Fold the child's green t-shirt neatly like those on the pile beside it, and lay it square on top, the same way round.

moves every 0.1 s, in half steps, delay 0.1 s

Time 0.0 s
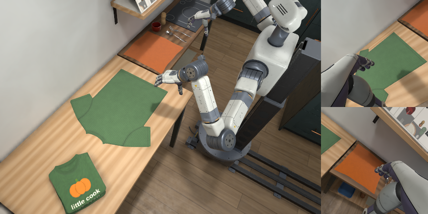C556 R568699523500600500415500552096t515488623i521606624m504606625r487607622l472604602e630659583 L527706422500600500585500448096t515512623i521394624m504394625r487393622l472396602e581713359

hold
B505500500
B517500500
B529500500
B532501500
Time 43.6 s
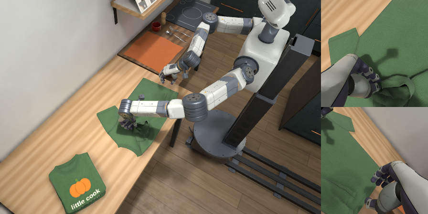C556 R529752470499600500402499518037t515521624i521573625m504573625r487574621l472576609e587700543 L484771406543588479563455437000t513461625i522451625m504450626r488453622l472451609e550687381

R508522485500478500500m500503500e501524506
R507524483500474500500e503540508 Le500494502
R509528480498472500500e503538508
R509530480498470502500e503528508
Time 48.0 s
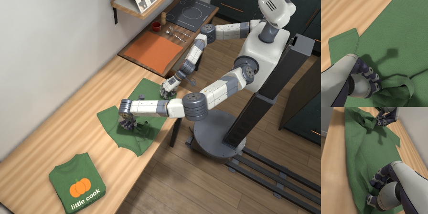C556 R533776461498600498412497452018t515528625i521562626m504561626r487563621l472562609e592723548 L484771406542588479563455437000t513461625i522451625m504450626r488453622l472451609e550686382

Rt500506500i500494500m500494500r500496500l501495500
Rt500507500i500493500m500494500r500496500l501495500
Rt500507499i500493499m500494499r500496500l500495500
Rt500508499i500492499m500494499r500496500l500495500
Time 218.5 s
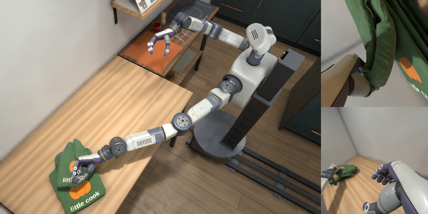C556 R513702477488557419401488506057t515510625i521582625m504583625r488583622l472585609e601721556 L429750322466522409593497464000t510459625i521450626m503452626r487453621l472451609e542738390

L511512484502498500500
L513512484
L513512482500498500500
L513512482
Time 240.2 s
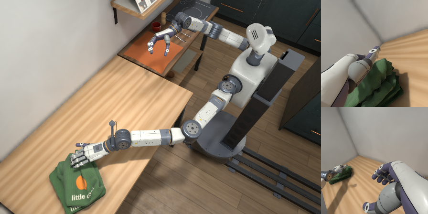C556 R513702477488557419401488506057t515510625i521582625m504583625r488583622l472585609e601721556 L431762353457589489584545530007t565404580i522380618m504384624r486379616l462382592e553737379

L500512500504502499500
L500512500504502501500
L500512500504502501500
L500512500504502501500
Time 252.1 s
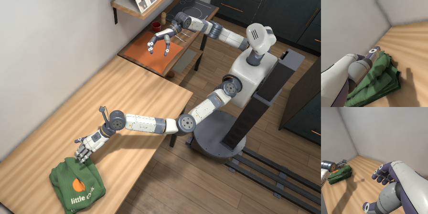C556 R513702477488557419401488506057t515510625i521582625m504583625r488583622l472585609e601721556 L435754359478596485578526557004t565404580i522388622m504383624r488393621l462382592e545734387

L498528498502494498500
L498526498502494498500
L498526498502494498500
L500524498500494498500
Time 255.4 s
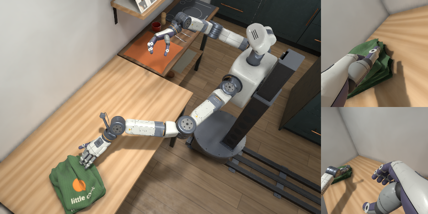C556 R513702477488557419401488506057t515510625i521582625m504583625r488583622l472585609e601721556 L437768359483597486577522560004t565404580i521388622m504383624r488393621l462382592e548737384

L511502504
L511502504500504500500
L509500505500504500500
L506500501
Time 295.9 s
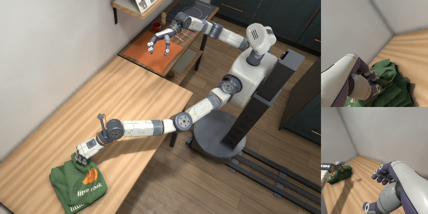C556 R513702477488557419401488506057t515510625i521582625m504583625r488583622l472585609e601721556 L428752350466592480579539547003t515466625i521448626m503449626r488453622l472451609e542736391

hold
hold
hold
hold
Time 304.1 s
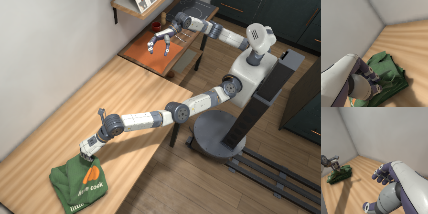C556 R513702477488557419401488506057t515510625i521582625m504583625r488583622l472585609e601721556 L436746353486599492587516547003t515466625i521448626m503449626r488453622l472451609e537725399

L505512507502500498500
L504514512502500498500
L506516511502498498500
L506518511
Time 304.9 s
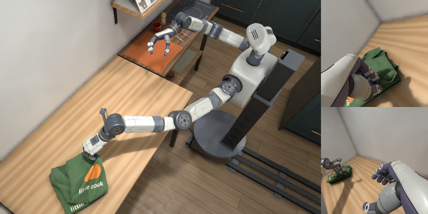C556 R513702477488557419401488506057t515510625i521582625m504583625r488583622l472585609e601721556 L438752357488599494587513548003t515466625i521448626m503449626r488453622l472451609e541733392

L499520504502500498500
L498518502502498498500
L498516502
L498514502
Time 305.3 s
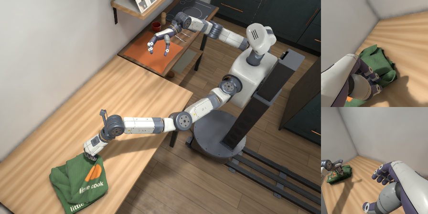C556 R513702477488557419401488506057t515510625i521582625m504583625r488583622l472585609e601721556 L438756358490599495586511549003t515466625i521448626m503449626r488453622l472451609e541734392

L496508501
L494504499498500502500
L491502497497500505500
L491504495497498505500
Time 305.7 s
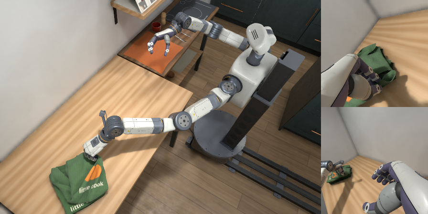C556 R513702477488557419401488506057t515510625i521582625m504583625r488583622l472585609e601721556 L437758358490599495586512549003t515466625i521448626m503449626r488453622l472451609e541735392

L489504496497498507500
L489504496495500507500
L489504494495500507500
L489504494495498509500
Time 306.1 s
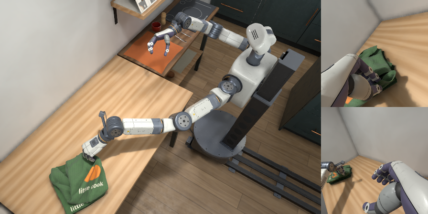C556 R513702477488557419401488506057t515510625i521582625m504583625r488583622l472585609e601721556 L435759357486599492585517549003t515466625i521448626m503449626r488453622l472451609e541735391

L487504494495498509500
L487504492495500509500
L485504492495500509500
L485504492495498509500
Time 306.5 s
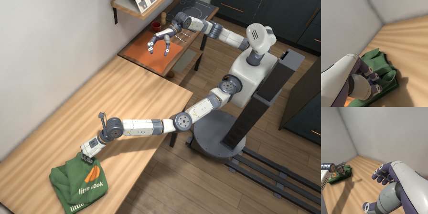C556 R513702477488557419401488506057t515510625i521582625m504583625r488583622l472585609e601721556 L432760356480597489584523549003t515466625i521448626m503449626r488453622l472451609e541736391

L485502492493498509500
L487502492493498509500
L487502492495498509500
L487504492495500509500
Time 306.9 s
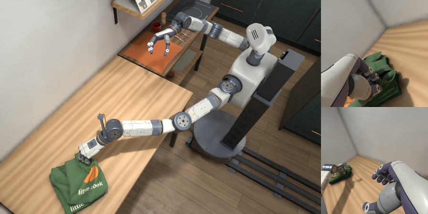C556 R513702477488557419401488506057t515510625i521582625m504583625r488583622l472585609e601721556 L429760354473595484581531549003t515466625i521448626m503449626r488453622l472451609e541737392

L487502494495500507500
L489502494495500507500
L489502494497498507500
L491502493497498507500
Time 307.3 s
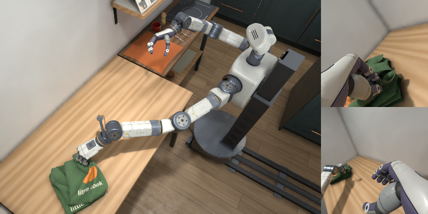C556 R513702477488557419401488506057t515510625i521582625m504583625r488583622l472585609e601721556 L426760353468593481580537548003t515466625i521448626m503449626r488453622l472451609e540738393

L491502495497500505500
L493502495497500505500
hold
hold
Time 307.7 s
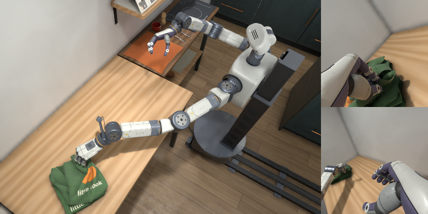C556 R513702477488557419401488506057t515510625i521582625m504583625r488583622l472585609e601721556 L424761352466592479578540548003t515466625i521448626m503449626r488453622l472451609e540738393

hold
hold
R501500504 L503500504500502500500
R504500510e506494513 L508498511500504498500
R506500513e507490517 L511496514
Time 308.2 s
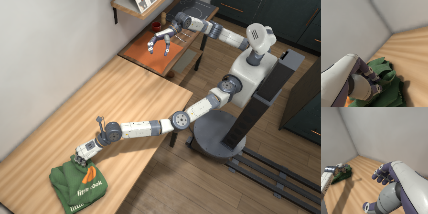C556 R513702478488557419401488506057t515510625i521582625m504583625r488583622l472585609e602720558 L425761352465591479578541547003t515466625i521448626m503449626r488453622l472451609e541738391

R507500515e510488521 L513496518502504498500
R507500515e510490521 L513498518502506498500
R507500515e509490519 L513498518502506498500
R507500517e512492520 L514496522502506498500
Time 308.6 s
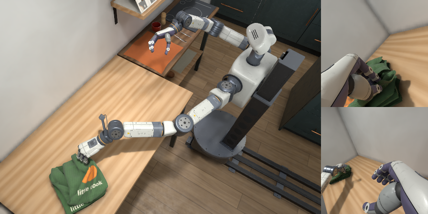C556 R514702481488557419401488506057t515510625i521582625m504583625r488583622l472585609e603719561 L427760355466592481580539545003t515466625i521448626m503449626r488453622l472451609e544738388

R507500519e512492520 L518496523499506496500
R510500521e512492522 L518496523499508496500
R510500521e512492522 L518498523501508496500
R510500521e514494524 L518498525501508496500
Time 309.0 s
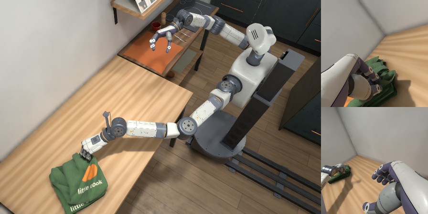C556 R516702484488557419401488506057t515510625i521582625m504583625r488583622l472585609e606717565 L430759360467593482583537541003t515466625i521448626m503449626r488453622l472451609e548737383

R508500523e514492522 L519498527501508496500
R510500523e514490522 L521498529501508496500
R510500525e516492524 L521500529501508496500
R510498525e516492522 L521502529501510496500
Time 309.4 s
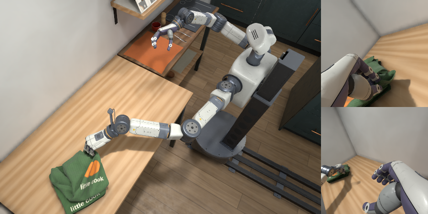C556 R518702489488557419401488506057t515510625i521582625m504583625r488583622l472585609e609715571 L435759366469594485587534536003t515466625i521448626m503449626r488453622l472451609e554736379

R510500525e516492522 L521502531503510495500
R511500527e516492524 L523502531501510496500e520504485
R513500526e516494524 L524504533501510496500
R511500527e520492523 L524504533501510496500
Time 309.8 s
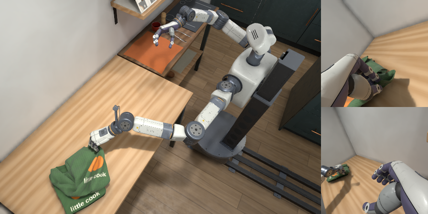C556 R520702495488557419401488506057t515510625i521582625m504583625r488583622l472585609e613713576 L440760372471595488590532531002t515466625i521448626m503449626r488453622l472451609e558736376

R511500527e518492521 L524508533501510496500
R511500529 L523506531501510496500
R513500528 L524506533501510496500
R511500529 L524506533501510496500
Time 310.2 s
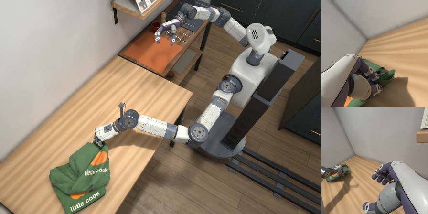C556 R522702499488557419401488506057t515510625i521582625m504583625r488583622l472585609e616712579 L444761378473596490592529525002t515466625i521448626m503449626r488453622l472451609e561736374

R511500527 L524508533503510495500
R511500527 L524508533503510493500
R513500526 L525508530501510494500
R513500526 L524506533501510496500
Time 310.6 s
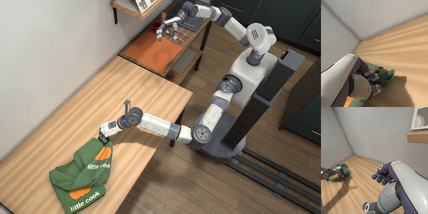C556 R524702505488557419401488506057t515510625i521582625m504583625r488583622l472585609e618714583 L449762385475597493595526519002t515466625i521448626m503449626r488453622l472451609e564736372

R513500526 L524506533501508496500
R511500527 L523508531501508496500
R509500527 L523508531501510496500
R510500525 L521506529501510496500
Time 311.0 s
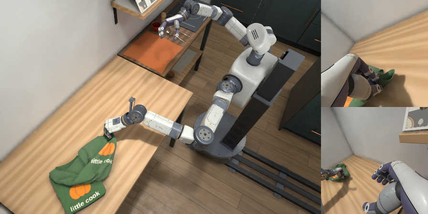C556 R527702511488557419401488506057t515510625i521582625m504583625r488583622l472585609e621715587 L454764392478597495597523513002t515466625i521448626m503449626r488453622l472451609e566735370

R510500525 L521504527501508496500
R510500523 L521506527501508496500
R510500523 L521506527501508496500
R510500521 L521506527501508496500
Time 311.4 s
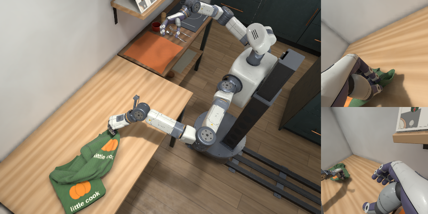C556 R529702516488557419401488506057t515510625i521582625m504583625r488583622l472585609e623717590 L459765397480598497598520507002t516466625i521448626m503449626r488453622l472451609e569735369

R508500521 L518504525501508496500
R508500521 L518504523501508496500
R507500519 L518504521499506496500
R507500517 L515504520500506498500
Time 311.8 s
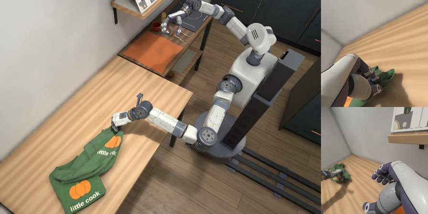C556 R531702521488557419401488506057t515510625i521582625m504583625r488583622l472585609e626718593 L464766403483599499599517501002t516466625i521448626m503449626r488453622l472451609e570734368

R507500517 L515504520502506498500
R507500517 L513504518502506498500
R507500515 L513504518502506498500
R506500513 L511502516500504498500
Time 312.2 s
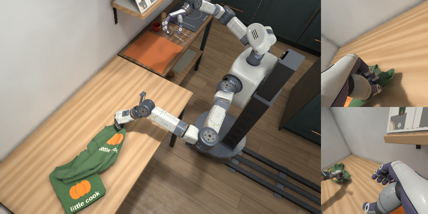C556 R532702524488557419401488506057t515510625i521582625m504583625r488583622l472585609e627719594 L467767407485599500599515497002t516466625i521448626m503450626r488454622l472451609e571734368

R506500511 L510502512500504498500
L508502509
hold
L500500500
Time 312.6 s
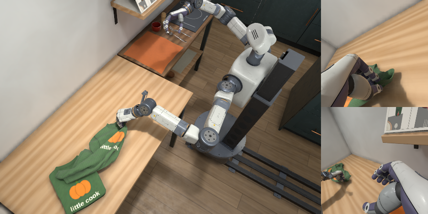C556 R533702526488557419401488506057t515510625i521582625m504583625r488583622l472585609e629719595 L469768409486599500599514495002t516466625i521448626m503450626r488454622l472451609e572734367

hold
hold
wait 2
L505500507500502500500
L510500512500504500500
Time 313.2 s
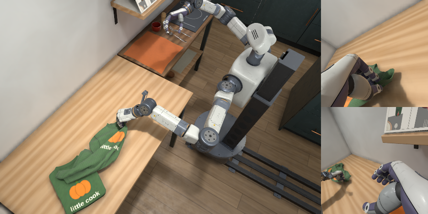C556 R533702526488557419401488506057t515510625i521582625m504583625r488583622l472585609e629719595 L469768409486599500599514495002t516466625i521448626m503450626r488454622l472451609e572734367

L513500518500506498500
L513500520500506498500
L514500522500506500500
L516500524500506500500
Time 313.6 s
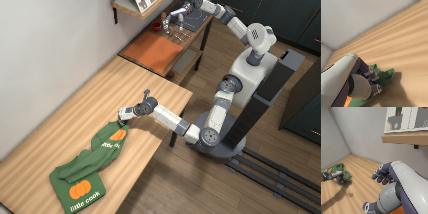C556 R533702526488557419401488506057t515510625i521582625m504583625r488583622l472585609e629719595 L471768413487599501599513491002t516466625i521448626m503450625r488454622l472451609e572734367

L518500523500508498500e500506500
L519502527500508498500
L519502529500508500500
L521500529500510500500
